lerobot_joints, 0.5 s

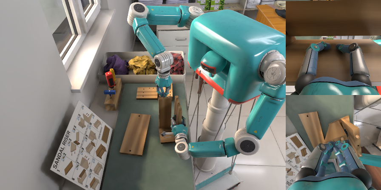R joints 99 37 -97 117 94 -65 5, 339 -73 308, 0 0 -100, -3 100 0, 0, tips 0 -6 125, 6 0 124, 0 7 125, -7 0 125. L joints 21 15 -43 64 -60 79 -65, 288 -8 153, -42 -91 -1, 63 -30 72, 19, tips 0 18 122, 19 0 122, 0 -14 122, -13 0 122. Torso joints 633. Base. Camera 755 663 1090, -27 -68 -68, -90 43 -7
{"right_j1.pos": 99.3, "right_j2.pos": 37.0, "right_j3.pos": -97.4, "right_j4.pos": 116.8, "right_j5.pos": 94.0, "right_j6.pos": -65.1, "right_j7.pos": 4.8, "right_grip.pos": 0, "right_thumb_x.pos": 0.0, "right_thumb_y.pos": -6.3, "right_thumb_z.pos": 125.0, "right_index_x.pos": 6.1, "right_index_y.pos": 0.0, "right_index_z.pos": 123.8, "right_middle_x.pos": 0.0, "right_middle_y.pos": 6.9, "right_middle_z.pos": 125.0, "right_ring_x.pos": -7.2, "right_ring_y.pos": 0.0, "right_ring_z.pos": 124.7, "left_j1.pos": 21.0, "left_j2.pos": 14.7, "left_j3.pos": -43.3, "left_j4.pos": 64.5, "left_j5.pos": -60.2, "left_j6.pos": 78.6, "left_j7.pos": -64.9, "left_grip.pos": 15, "left_thumb_x.pos": 0.0, "left_thumb_y.pos": 18.5, "left_thumb_z.pos": 121.6, "left_index_x.pos": 19.5, "left_index_y.pos": 0.0, "left_index_z.pos": 122.4, "left_middle_x.pos": 0.0, "left_middle_y.pos": -13.7, "left_middle_z.pos": 122.2, "left_ring_x.pos": -13.4, "left_ring_y.pos": 0.0, "left_ring_z.pos": 121.9, "t1.pos": 633.3, "forward.pos": 0.0, "left.pos": 0.0, "turn_left.pos": 0.0}

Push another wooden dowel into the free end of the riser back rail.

{"right_j1.pos": 98.5, "right_j2.pos": 36.3, "right_j3.pos": -98.8, "right_j4.pos": 116.8, "right_j5.pos": 91.6, "right_j6.pos": -63.6, "right_j7.pos": 5.9, "right_grip.pos": 0, "right_thumb_x.pos": 0.0, "right_thumb_y.pos": 4.8, "right_thumb_z.pos": 118.9, "right_index_x.pos": -6.3, "right_index_y.pos": 0.0, "right_index_z.pos": 116.8, "right_middle_x.pos": 0.0, "right_middle_y.pos": -8.1, "right_middle_z.pos": 117.0, "right_ring_x.pos": 6.9, "right_ring_y.pos": 0.0, "right_ring_z.pos": 116.5, "left_j1.pos": 21.0, "left_j2.pos": 14.7, "left_j3.pos": -43.2, "left_j4.pos": 64.7, "left_j5.pos": -60.1, "left_j6.pos": 78.7, "left_j7.pos": -64.8, "left_grip.pos": 3, "left_thumb_x.pos": 2.0, "left_thumb_y.pos": -5.5, "left_thumb_z.pos": 106.6, "left_index_x.pos": -22.5, "left_index_y.pos": -4.0, "left_index_z.pos": 79.4, "left_middle_x.pos": 7.0, "left_middle_y.pos": 25.3, "left_middle_z.pos": 86.2, "left_ring_x.pos": 20.6, "left_ring_y.pos": -6.0, "left_ring_z.pos": 91.9, "t1.pos": 632.8, "forward.pos": 0.0, "left.pos": 0.0, "turn_left.pos": 0.0}
